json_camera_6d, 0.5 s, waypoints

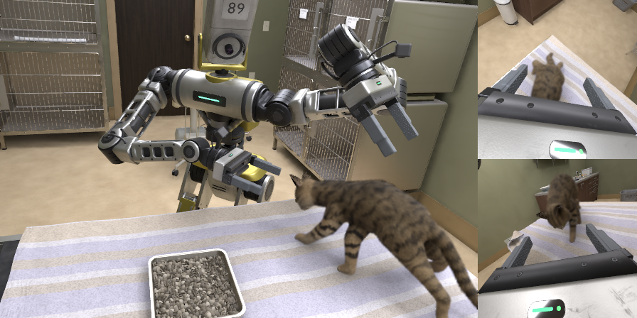R 68 49 865, 87 35 -35, -46 34 -82, 106. L 290 -34 644, 49 86 -12, -66 27 -70, 110. Camera 522, 7 -90 -43
{"right": {"position": [0.068, 0.049, 0.865], "rotation": [0.167, -0.870, -0.463, -0.465, 0.345, -0.815], "gripper": 0.106}, "left": {"position": [0.290, -0.034, 0.644], "rotation": [0.570, -0.427, -0.702, -0.658, 0.275, -0.701], "gripper": 0.110}}

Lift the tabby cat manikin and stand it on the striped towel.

{"right": {"position": [0.068, 0.050, 0.865], "rotation": [0.165, -0.872, -0.461, -0.459, 0.346, -0.818], "gripper": 0.106}, "left": {"position": [0.293, -0.039, 0.638], "rotation": [0.549, -0.459, -0.699, -0.659, 0.277, -0.699], "gripper": 0.110}}
